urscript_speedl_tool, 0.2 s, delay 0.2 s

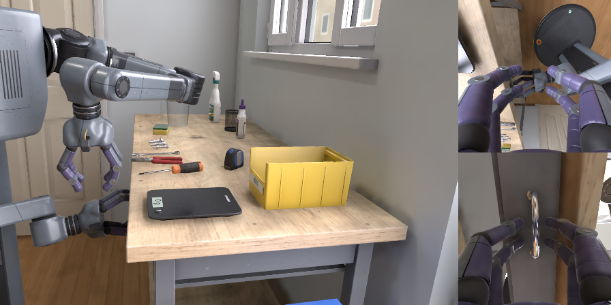R -252 486 1047, 90 -13 42, -13 -99 -4, 37, tips 22 -29 176, 22 27 176, -22 27 176, -22 -31 177. L -325 333 864, -5 98 20, -97 0 -23, 46, tips 22 33 176, 22 -33 176, -22 -32 176, -22 32 176. Camera 1284, 1 27 96, 100 -5 0

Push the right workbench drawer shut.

speedl(in_tool([-0.007, 0.030, -0.189, 0.00, 0.00, 0.00]), a=5) # right
rq_move(182) # right
set_thumb([0.000, 0.000, 0.000]) # right
set_index([0.000, 0.000, 0.000]) # right
set_middle([0.000, 0.000, 0.000]) # right
set_ring([0.000, 0.044, -0.004]) # right
speedl(in_tool([0.000, 0.000, 0.000, 0.00, 0.00, 0.00]), a=5) # left
rq_move(177) # left
set_thumb([0.000, 0.000, 0.000]) # left
set_index([0.000, 0.000, 0.000]) # left
set_middle([0.000, 0.000, 0.000]) # left
set_ring([0.000, 0.000, 0.000]) # left
